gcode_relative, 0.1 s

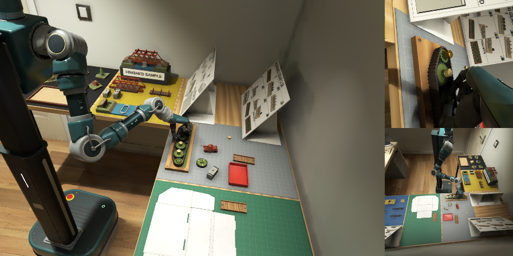R 237 -543 30, -24 -36 -90, 76 -64 5, 11, tips 17 29 105, 18 65 106, 6 44 71, -10 41 63, -21 40 56. Base. Camera -644 -726 826, 76 12 -63, 23 -97 9

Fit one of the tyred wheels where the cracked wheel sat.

G91 G1 X0.1 Y0.1 Z5.1 A0.0 B0.0 C0.0 S6.5
M100 (index) -0.2 -1.4 0.5
M100 (middle) 0.3 0.0 -1.4
M100 (ring) 0.2 0.5 -2.1
M100 (little) 0.7 0.8 -1.4
